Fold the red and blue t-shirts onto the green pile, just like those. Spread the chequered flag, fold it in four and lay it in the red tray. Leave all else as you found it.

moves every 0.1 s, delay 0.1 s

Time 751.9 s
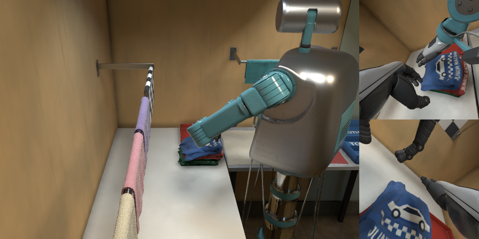C526 R535716631475597501403475506029t554605575i527643597m505653602e639665615 L539696598497600502575504434039t515480624i521426625m504426625e520645518

R500522498500500509500
R500522499500500507500
R499520499500500506500t501500500
R499516499500500505500
R500512501501500503500
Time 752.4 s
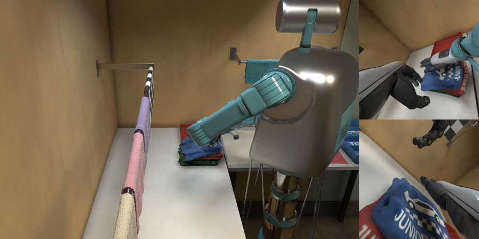C526 R534728629460592502408460506029t556604575i527643597m505653602e639663619 L539696598497600502575504434039t515480624i521426625m504426625e520645518

R500509501500500502500
R500506500t501500500
R500503501500500501500
hold
R500500500
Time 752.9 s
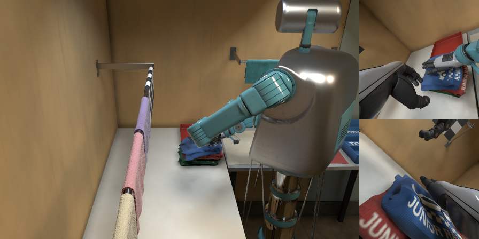C526 R534731629457590502410457506030t557603574i527643597m505653602e637661622 L539696598497600502575504434039t515480624i521426625m504426625e520645518

Rt498501500
hold
R500502499
R500505499t501500500
R500506500
R500506500
